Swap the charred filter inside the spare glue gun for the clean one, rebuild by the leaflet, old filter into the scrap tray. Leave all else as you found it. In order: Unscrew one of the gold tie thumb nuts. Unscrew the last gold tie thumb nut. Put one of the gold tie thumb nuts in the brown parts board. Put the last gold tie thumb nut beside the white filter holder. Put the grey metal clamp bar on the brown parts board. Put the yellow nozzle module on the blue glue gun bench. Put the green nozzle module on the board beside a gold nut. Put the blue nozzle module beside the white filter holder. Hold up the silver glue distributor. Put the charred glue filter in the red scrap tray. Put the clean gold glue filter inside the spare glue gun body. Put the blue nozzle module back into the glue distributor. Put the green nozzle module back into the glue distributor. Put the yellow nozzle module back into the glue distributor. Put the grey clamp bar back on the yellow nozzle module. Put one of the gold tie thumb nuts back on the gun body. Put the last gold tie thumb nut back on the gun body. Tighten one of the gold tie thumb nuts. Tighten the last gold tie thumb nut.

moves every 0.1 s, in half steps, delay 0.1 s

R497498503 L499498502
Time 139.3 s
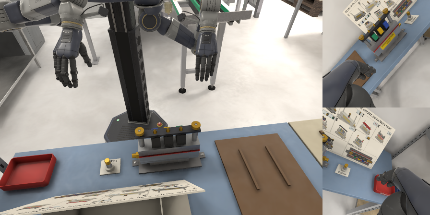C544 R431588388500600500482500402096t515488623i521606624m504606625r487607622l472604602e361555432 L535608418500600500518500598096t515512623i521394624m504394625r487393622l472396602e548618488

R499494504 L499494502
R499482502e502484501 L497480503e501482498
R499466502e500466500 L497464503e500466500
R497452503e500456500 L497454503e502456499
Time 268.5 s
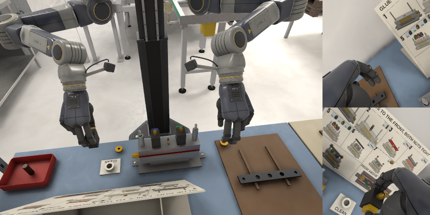C544 R447610342500600498512498401040t515518624i524573625m507573625r490542556l478541551e374560412 L544609338501600497491503600041t515481624i524426625m506423625r490459565l479461559e599549417

R586442511500502500500e555458434 L581554477t500501500i500499500m500502500r500500501
R589444510e564462434 L581554477
R590452510e569472438 L581554477498498501500
R596468512e579478439 L581554477
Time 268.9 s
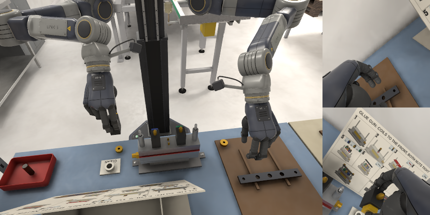C544 R466598344500600498511498401040t515518624i524573625m507573625r490542556l478541551e385552398 L562621332501600497490503600039t515480624i524426625m506426625r490460566l479461559e604557423

R600486513e589484441 L579556478
R601498511e591490448 L577556477
R599508510e593500455 L561554483498498499500
R598514512e595506462 L531548492
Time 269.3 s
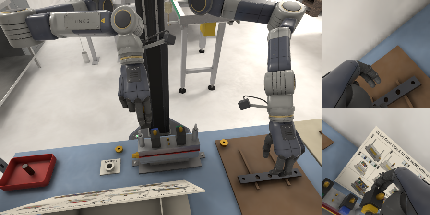C544 R489596346500600498511498401040t515518624i524573625m507573625r490542556l478541551e404548386 L579634326500600497490503599040t515481624i524426625m506426625r490460566l479461559e605564426

R573536512e578518474 L511534499498500499500
R533570507e535540487
R505582504e512542495
R495568503 L493496502
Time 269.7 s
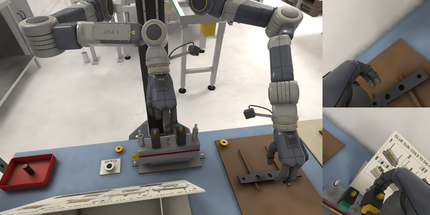C544 R502607348500600499511499401040t515518624i524573625m507573625r490542556l478541551e419552380 L583641326500600496489504599040t515481624i524426625m506426625r490460566l479461559e605569426

R496542501
hold
R499500504
hold
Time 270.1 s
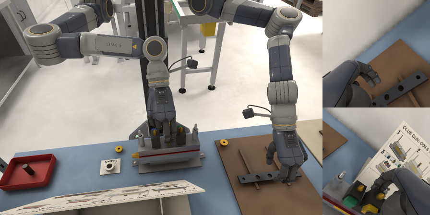C544 R502615348500600498511498401040t515518624i524573625m507573625r490542556l478541551e420557379 L582640326500600496489504599040t515481624i524426625m506426625r490460566l479461559e605569426

hold
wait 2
R496498501 L494498500
R494498500
hold
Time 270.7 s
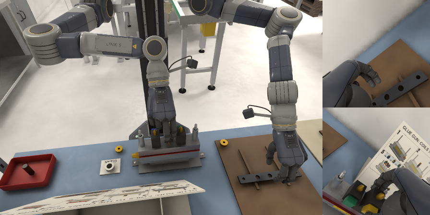C544 R502615348500600498511498401040t515518624i524573625m507573625r490542556l478541551e419557379 L582641326500600496489504599040t515481624i524426625m506426625r490460566l479461559e605569426

hold
hold
R499500502
R499504502
R501506502500502500500
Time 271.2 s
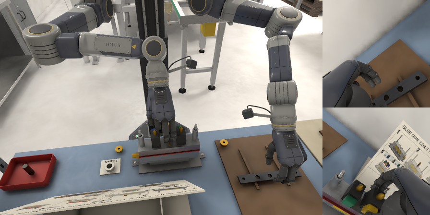C544 R501615348500600498511498401040t515518624i524573625m507573625r490542556l478541551e419557380 L582641325500600496489504599040t515481624i524426625m506426625r490460566l479461559e605569426

R501508502
R499506502
R498502501501500498500
R498500501
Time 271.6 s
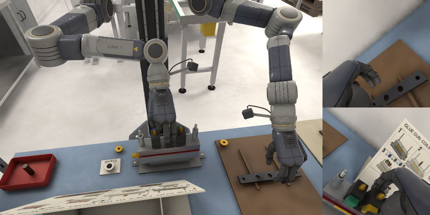C544 R502617348500600498510498401040t515518624i524573625m507573625r490542556l478541551e420559379 L582641325500600496489504599040t515481624i524426625m506426625r490460566l479461559e605569426

R498504501
R499508502
R499508502
R499506504
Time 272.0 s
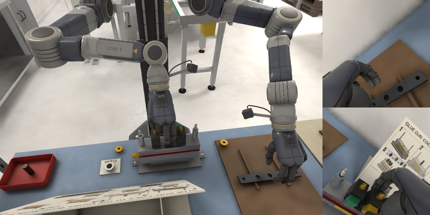C544 R502619347501600499510499401040t515518624i524573625m507573625r490542556l478541551e420560379 L582641325500600496489504599040t515481624i524426625m506426625r490460566l479461559e605569426

R497502503500500500500
hold
hold
Rt503523495i498489498m499489497r500501499 L499520504
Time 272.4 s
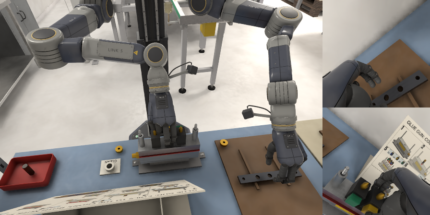C544 R502620348501600499510499401040t515518624i524573625m507573625r490542556l478541551e420560379 L582641325500600496489504599040t515481624i524426625m506426625r490460566l479461559e605569426

R499500502t501510499i499495499m500495499 L498540506t500497500i500503500m500504500
Rt500499500i500501500m500501500r500499500 L499538504t500496500i500504500m500505500
Rt500498500i501502500m500502500r500499500 L499526502e491510493
Rt500497500i501503500m500503500 L497514503t500497500i500504500m500505500
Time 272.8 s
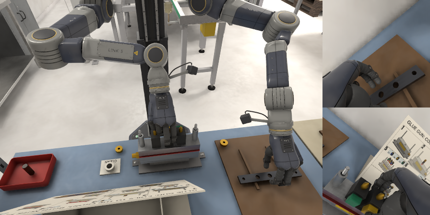C544 R502620347501600499510499401042t515517624i524574625m506574625r490542556l478541551e420560379 L582647326500600496489504599035t515479624i524428625m506429625r490460566l479461559e604573426

Rt500497500i500504500m500504500 Lt500497500i500504500m500505500
Rt500493500i500508500m500509500r500499502l500500502 L499500502t500497500m500505500
Rr500499506l500499503 Lt500497500i500504500m500499500
Rt500496500m500505500r500499505l501498506 Lt500497500i500504500m500499500
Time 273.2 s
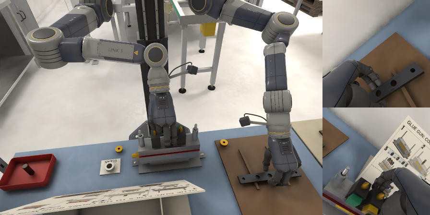C544 R502620348501600499510499401051t515513624i524579625m506579625r490541556l478541551e420560379 L582649326500600496489504599027t515475624i524433625m506434625r490460566l479461559e603574425

Rt500499500i499502500 Lt500497500
Rr500500502l500500503 Lt500496500i500499500
Rr500500502l500500502 Lt500496499i499502499m500503499r500500499
R498494501r500500502l500500502 L497494503t501487496i499507498m500507497r500500497l500500498
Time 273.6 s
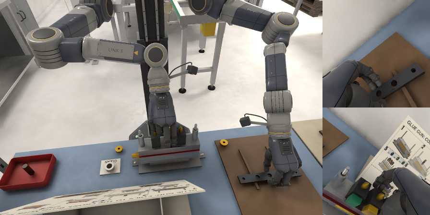C544 R502620348501600499510499401060t515509624i524584625m506584625r490540562l478540557e420560379 L582649326500600496489504599024t515473624i524434625m506433625r490460566l479461559e603574425

R498470501r500500502l501499502 L498474501t502478493i498513497m499511496
R495442503r500500502e496470499 L496446501t502477492i498513496m499511495r500500497l501500497
R486424505500496500500r500500502e484456504 L486420506t502477492i498514496m499511496r500500497e506482500
R477422508500490500500t500504500i500496500m500496500e471460509 L472402511m500511496l501500498e510448501
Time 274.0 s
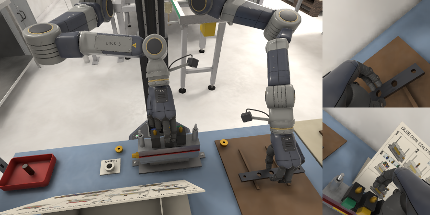C544 R502612347501600499511499401060t515509624i523584625m506584625r490540565l479539559e419557379 L581642326500600496489504599021t515471624i523435625m506435624r490460563l479461557e604571426

R464448511500480500500t500506500i500493500m500493500e450478517 L459396514r500500497l500500498e507430496
R454480510500468500500t500507500i500497500m500497499e433498525 L451400513r500500497l500500498e500440492
R447494510500464500500t500502500i500498500m500497500e423508533 L444404514e499448489
R445498512500462500500t500504500i500495500m500495500e421510538 L444406514t503476492r500499497l500499498e491446487
